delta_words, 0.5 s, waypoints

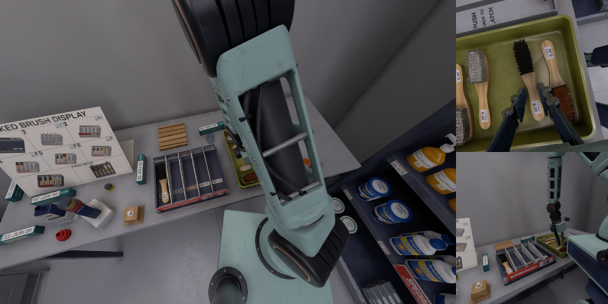R 113 654 350, 28 96 9, 33 0 -94, 28. Base. Camera 696, 0 85 53, 100 0 0

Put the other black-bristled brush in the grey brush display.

R down 7 near 1 tipaway 0 close 14
